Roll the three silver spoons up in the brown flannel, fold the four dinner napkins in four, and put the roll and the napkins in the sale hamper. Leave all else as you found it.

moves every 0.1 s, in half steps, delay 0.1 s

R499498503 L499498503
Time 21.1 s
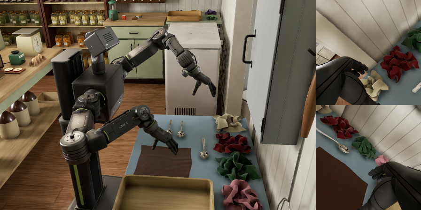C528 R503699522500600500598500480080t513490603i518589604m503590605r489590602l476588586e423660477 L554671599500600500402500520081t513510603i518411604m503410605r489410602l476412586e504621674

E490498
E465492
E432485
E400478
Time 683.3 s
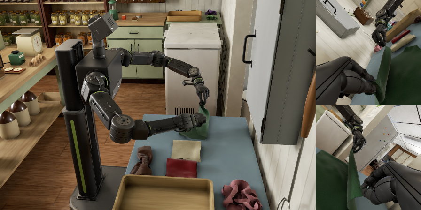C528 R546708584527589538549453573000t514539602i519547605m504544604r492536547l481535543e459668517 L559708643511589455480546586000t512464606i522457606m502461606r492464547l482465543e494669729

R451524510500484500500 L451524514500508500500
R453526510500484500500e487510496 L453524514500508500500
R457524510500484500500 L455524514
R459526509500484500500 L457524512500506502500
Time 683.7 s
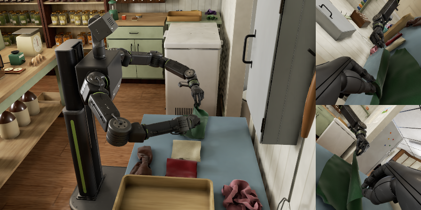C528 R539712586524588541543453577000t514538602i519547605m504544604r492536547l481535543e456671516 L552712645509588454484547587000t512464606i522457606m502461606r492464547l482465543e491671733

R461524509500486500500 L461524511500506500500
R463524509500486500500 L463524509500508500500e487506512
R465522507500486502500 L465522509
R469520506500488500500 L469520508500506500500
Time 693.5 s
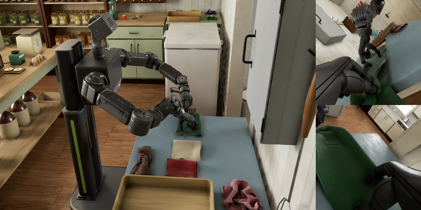C528 R535726605499600500599501515045t512510605i520568605m505568605r492534555l482533550e477671534 L536723649504588453491547588000t512464606i521458606m502461606r492464547l482465543e483675739

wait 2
R497500496
R497500492 L498498498
R496500488 L496500497
R496500486 L495500495
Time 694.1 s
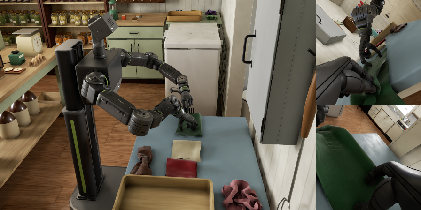C528 R535726605500600500599500515046t513510605i520568605m505569605r492534555l482533550e477671534 L536723649504588453491547588000t512464606i521458606m502461606r492464547l482465543e483675739

R496500484 L495500495
R496500482t499500499m500499500 L495500495
R497500480498500500500 L495500495
R497500480 L495500495
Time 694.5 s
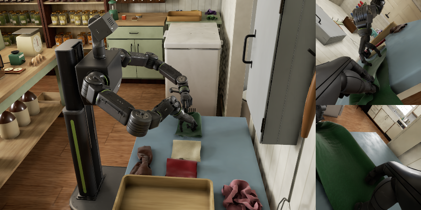C528 R535726602500600500599500515046t513510604i520568605m506569605r492534555l482533550e476671533 L536723649504588453491547588000t512464606i521458606m502461606r492464547l482465543e483675739

R497500480t499500500 L495500495
R496500482 L495500495
R496500486
R496500488i500501500
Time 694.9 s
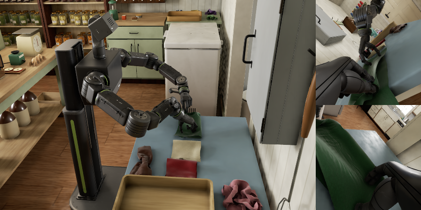C528 R535726600499600499599501515046t512510604i520568605m506568605r492534555l482533550e475670531 L535723648504588453491547588000t512464606i521458606m502461606r492464547l482465543e483675739

L497498496
hold
Rm499500500 L498498498
hold
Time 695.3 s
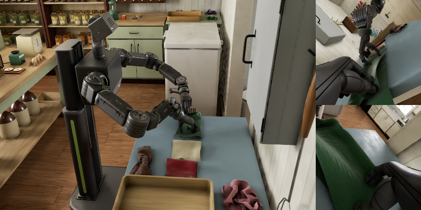C528 R535726599499600499599501515046t512510604i520569605m506568605r492534555l482533550e474670530 L535723647504588453491547588000t512464606i521458606m502461606r492464547l482465543e483675739

hold
L496498501498492500500
Rm500500501 L494498503496486499500
L492496503492476497500
Rm500501501 L491496505490470497500
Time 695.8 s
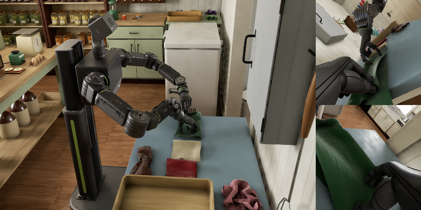C528 R535726599499600499599501515046t512510604i520569605m505568605r492534555l482533550e474670530 L535723648506588453488548587000t512464606i521458606m502461606r492464547l482465543e483675740

L489496506490464497500
L489498506487460496500
L488498504487460496500
Rm500501500 L488498504487462496500
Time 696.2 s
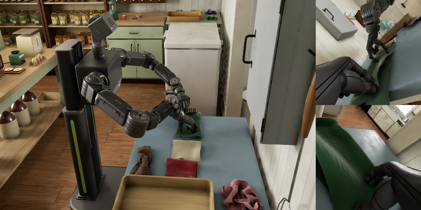C528 R535726599500600499599501515046t512510604i520569605m505568606r492534555l482533550e474670530 L534723648517585450473553580000t512464606i521458606m502461606r492464547l482465543e478676744

L490498503489464495500
L490500503489466495500
L490500503489468493500
L490502503489468491500
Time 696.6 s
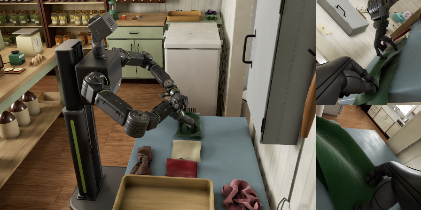C528 R535726599499600499599501515046t512510604i520569605m505568605r492534555l482533550e474670530 L533723649529581449460558571000t512464606i521457606m502461606r492464547l482465543e474676746

L490502503489470491500e472532502
L490504503489470491500e472534500
L490504501491472493500e477532497
L490504501493476493500
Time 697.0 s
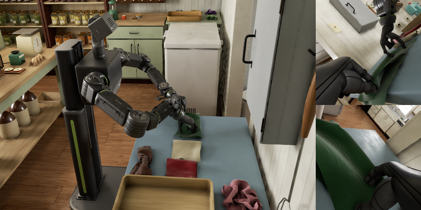C528 R535726599499600499599501515046t512510604i520569605m505568605r492534555l482533550e474670530 L532723650540577450452564560000t513464606i522457606m502461606r492464547l482465543e470680747

L492502501493480495500
L494502501495484495500
Rm500501500
hold
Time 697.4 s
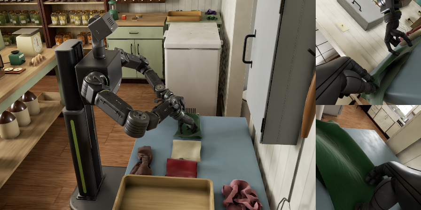C528 R535726599499600499599501515046t512510604i520569605m505569605r492534555l482533550e474670530 L531724650548574452448567552000t513464606i522457606m502461606r492464547l482465543e467683747

hold
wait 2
Ri500499500 L502498498t501485495i497507497m502505496r500500501
L503496496t501490497i497505498m503503498r500502502l500500501
L507492493t500501499i498497500m502495499r500501505l500501504
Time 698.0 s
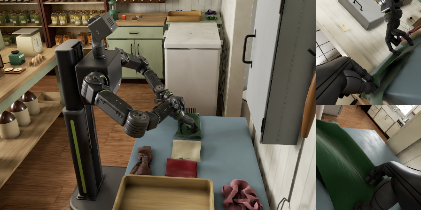C528 R535726599499600499599501515046t512510604i520569605m505569605r492534555l482533550e474670530 L531724650549573453448568551000t513465606i521457606m502461606r492464547l482465543e467684747

L507490491t500499499i499500500m502497500r500501507l501502504
L507490493t500504498i499495499m501492499l500501503
L503492496t500500498i500496500m501496500
L500494498t500505498i500492498m501491500r500500502l500500501
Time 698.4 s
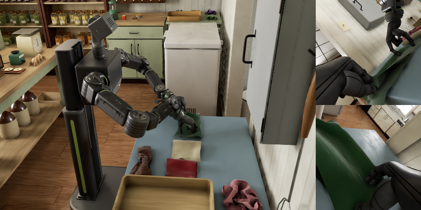C528 R535726599499600499599501515046t512510604i520569605m505569605r492534555l482533550e474670530 L533723649549573453448568551000t513466605i520456606m505457605r492466553l482466547e468684746

Rm500502501 L494496503498502500500t500502500i500495499m500496500l500500501
L491496507498504500500t500508501i500493500m500493500l500500501
L486498514500506500500t500505501i500497501m500497500l500500501
L484498516500508500500t500509500i500493500m500492500l501501502
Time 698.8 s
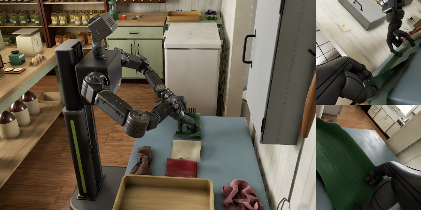C528 R535726599499600499599501515046t512510604i520568605m505569605r492534555l482533550e474670530 L532722649548573452448568551009t513470604i520449605m506449605r492466555l481466548e468683746

L484498518500508500500t500503500i500498500m500498500
L488494520498512498500t500506500i500495500m500494500
Rt501500500 L491494521498516498500t500503500i500498500m500498500
Rm500501500 L493494523498520498500t500504500i500496500m500496500
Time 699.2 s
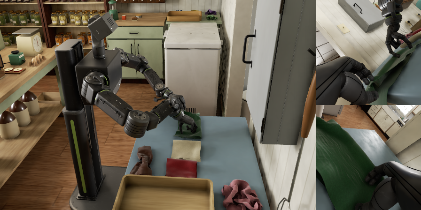C528 R535726598500600499599501515046t512510604i520568605m505569605r492534555l482533550e474670530 L530722651546573450450568553021t513477604i520444605m506444605r492466555l482467550e465682748

L494496517500522500500e434566488
L497500525502520500500t500503500i500497500m500498500e409602468
L498502533502520500500e408606458
L499500540500520498500t500502500m500498500
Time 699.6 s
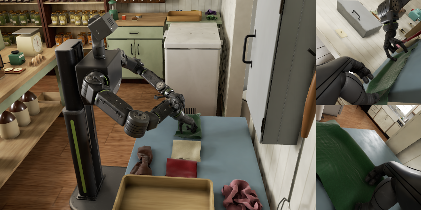C528 R535726598499600499599501515046t513510604i520568605m505569605r492534555l482533550e474670530 L529721654540572444457569558028t512481604i520440605m506440605r492466555l482467550e456689748

L499498538500520498500
L498496529498518498500
hold
hold
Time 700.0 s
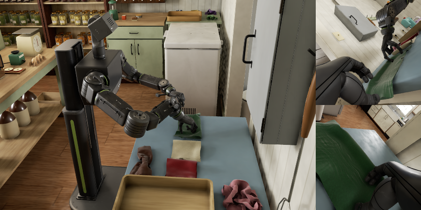C528 R535726598499600499599501515046t513510604i520568605m505569605r492534555l482533550e474670530 L529721659535572440464569562032t512483604i520439605m506438605r492466555l482467550e447700743

hold
Rm500501501
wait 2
L504502499500504498500t500502500i500498500m500499500
L510506499498510498500t500503500i500497500m500498500
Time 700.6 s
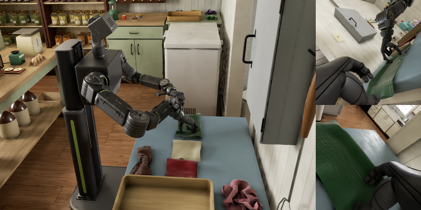C528 R535726599500600499599501515046t513510604i520568605m505569606r492534555l482533550e474670530 L529721660533572439465570563032t512483604i520439605m506438605r492466555l482467550e446701742

L516510496496518497500
L518512496494522497500t500503500i500498500m500498500
L521514493492526497500i500498500m500498500
L523516493492528497500t500502500i500498500m500497500
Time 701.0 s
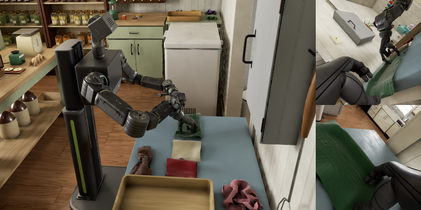C528 R535726599500600499599501515046t513510604i520568605m505569606r492534555l482533550e474670530 L531722660530570435471571564037t512485604i520436605m506436605r492466555l482467550e448704738

L523516491492528497500i500498500
L523514491492526497500t500502500i500498500
Rm500501500 L523514491494524497500
L521516491494524497500m500499500
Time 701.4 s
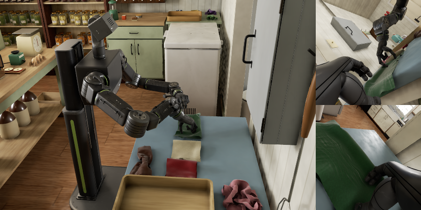C528 R535726599500600499599501515046t513510604i520568605m505569606r492534555l482533550e474670530 L534725658521567429481574564041t512487604i520434605m506433605r492466555l482467550e455708732

L521518489494524499500
L521518487494524499500t501501500i500499500
L521516487494522499500
L519514487496520499500t500501500i500499500m500499500
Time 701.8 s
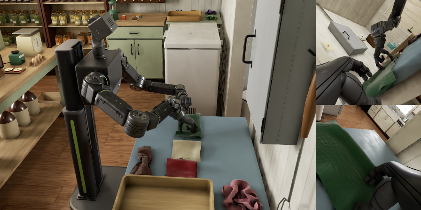C528 R535726598500600499599501515046t513510604i520568605m505569605r492534555l482533550e474670530 L537727657512564424490577563043t512489604i520433605m506433605r492466555l482467550e462710725

L514512486496516499500t500501500
L510508487498512500500
L504504485
L502502484
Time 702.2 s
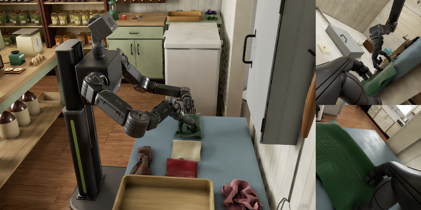C528 R535726598500600499599501515046t513510604i520568605m505569605r492534555l482533550e474670530 L540730655505562421496579561045t513489604i520432605m506432605r492466555l482467550e469709720

Rm499501500 L497502480
L497500476
L495500474
Rm500501500 L494498472
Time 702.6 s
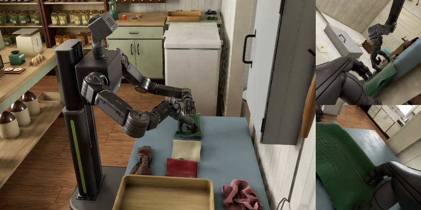C528 R535726598499600499599501515046t513510604i520568605m505569605r492534555l482533550e474670530 L540730652503562421497579562045t513490604i520432605m506432605r492466555l482467550e470710718

Ri500501500 L495498474
L495498474
L495500478
L496500482
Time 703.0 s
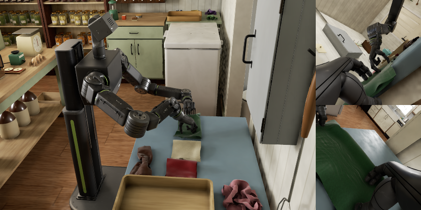C528 R535726598499600499599501515046t513510604i520568605m505569605r492534555l482533550e474670530 L540730648503562421497579562045t513490604i520432605m506432605r492466555l482467550e470711717

hold
hold
hold
Rm501500501
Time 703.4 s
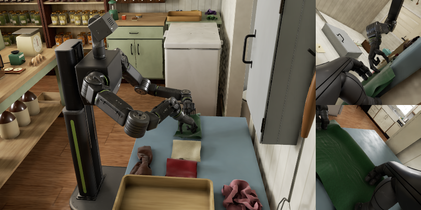C528 R535726598499600499599501515046t513510604i520569605m505569605r492534555l482533550e474670530 L539730646504562421497579562045t513490604i520432605m506432605r492466555l482467550e470711716

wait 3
L498496500t500499500i500501500
L498494500t500494500i500503500m499503500r500500499
L498490502502500500500t500497500i500502500m499502500r500501500
L498488502t500497500r500501500e504492512
L499486504504500499500t500493499i500504500m500504499r500500499l500500499
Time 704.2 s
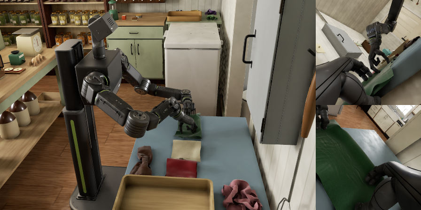C528 R535726598500600499599501515046t513510604i520569605m506569605r492534555l482533550e474670530 L539730646503562422497579562040t513486604i520434605m505433605r492466555l482467550e470711716

Rm499500500 L499486504t500496500i500505500m500505500r500499500l500500501
L499486504504500499500i500505500
L496486503t500499500i500501500m500501500l500500501
L498486502504500499500t500493499i500503500m500502499r500500499l500500498
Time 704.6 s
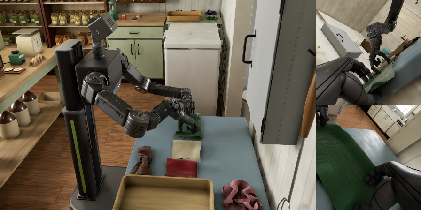C528 R535726598500600499599501515046t513510604i520569605m505569605r492534555l482533550e474670530 L539728646504563423497577563031t513482604i520438605m505438605r492466555l482467550e470710718

L498488502t500497500i500504500m500504500r500501500l500500499
L498488502i500502500m500502500
L498488502502500500500i500501500m500500501r500500501l500500501
Rm500501500 L498490502m500501500
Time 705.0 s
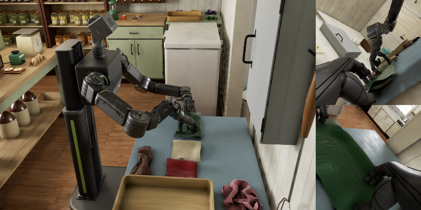C528 R535726598500600499599501515046t513510604i520569605m505569605r492534555l482533550e474670530 L539726647504565424497576565025t513479604i520442605m505441605r492467555l482467549e470709719

L498490500502500500500t500497500i500502500m500502500r500499500
Lt500499500
Rm501500500 L498492498t500496500i500504500m500504500
L498494498t500496500i500504500m500504500
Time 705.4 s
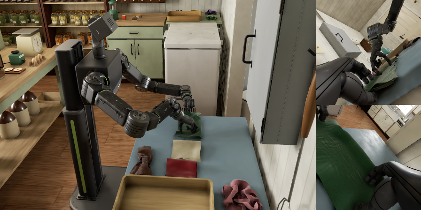C528 R535726598499600499599501515046t513510604i520569605m505569605r492534555l482533550e474670530 L539725647504565424497576565022t513477604i520443605m505442605r492466555l482467550e471708720

L498494498i500504500m500504500
Lt500499500i500501500m500501500
Ri500499500 Lt500494498i499503499m500503499r500500499l501500499
Lt499500500i500501500m501500500r500501500l501500500
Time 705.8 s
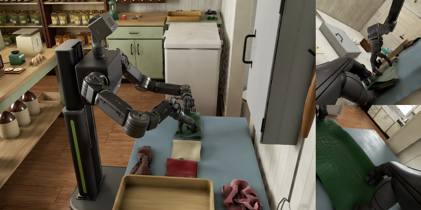C528 R535726598499600499599501515046t513510604i520569605m506569605r492534555l482533550e474670530 L539724647504565424497576565015t513474604i520447605m505446605r492466555l482467550e471708720

Lt500496499i500502499m500502499r500500499l500500499
Lt501494498i500503499m500503499r500500498l500500498
Lt500501501i500500501m500501501r500500501l500500501
Rm499500501 Lt500501501i500499501m500499501r500500501l500500501
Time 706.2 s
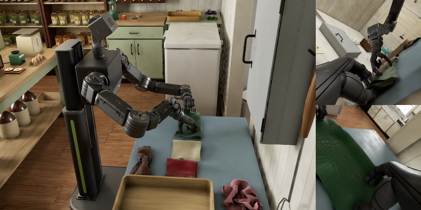C528 R535726598499600499599501515046t513510604i520569605m506569605r492534555l482533550e474670530 L539724647504565424497576565009t513470603i520449604m505448604r492466554l482467549e471708720

Lt499501502i500501501m500502501
Lt500497501i500505500m500504500
Lt500496500m500505500
Lt500495500i500505500m500505500
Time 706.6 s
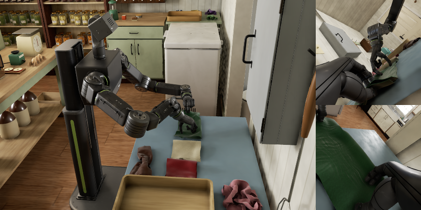C528 R535726599500600499599501515046t513510604i520568605m505569606r492534555l482533550e474670530 L539724647504565424497576565007t513470605i520450605m505450605r492466555l482467550e471708720

Lt500495500i500505500m500505500
Lt500495500i500505500m500505500
Lt500494500i500506499m500506500
Lt500493499i500507498m500507499
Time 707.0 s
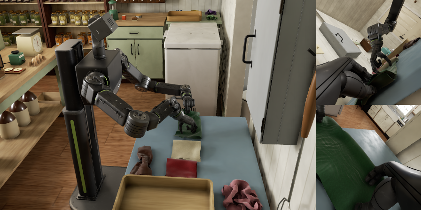C528 R535726599500600499599501515046t513510604i520568605m505569606r492534555l482533550e474670530 L539724647504565424497576565000t513467605i520455606m505454606r492466555l482467550e471708720

Rm500501500 Lt500495498i499506498
Lt500487496i498507497m499507496
Rm501501500 Lt501481494i496509496m499509495r500500498l500500498
Lt501479494m499510495l501500498
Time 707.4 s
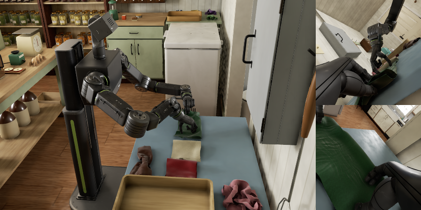C528 R535726599500600499599501515046t513510604i520568605m505569605r492534555l482533550e474670530 L539724647504565424497576565000t513469606i521458606m506456607r492466555l482467550e471708720

Li496509497r500500497
Ll501499498
Li497511496r500500498
Lr500500498l500500498
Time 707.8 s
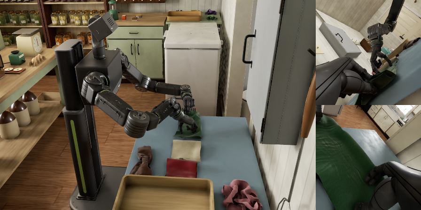C528 R535726598500600499599501515046t513510604i520568605m506569605r492534555l482533550e474670530 L539724647504565424497576565000t513467606i520457606m508455608r492466553l483467548e471708720

Lr500500498l500500498
Lt501479493r500500498
Rm499500500 Lr500500498l500500498
L498496500r500500498
L498488498504502499500l500499498
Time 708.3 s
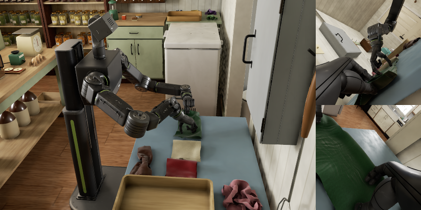C528 R535726598499600499599501515046t513510604i520568605m505569605r492534555l482533550e474670530 L539724647504565424497576565000t513468606i523459605m508455608r492466549l482467544e471708720

L498480498506502499500r500499499
L498472498510504501500
L498466498512504500500r499499499l500499500
Ri500501500 L497462496512504500500r499499499
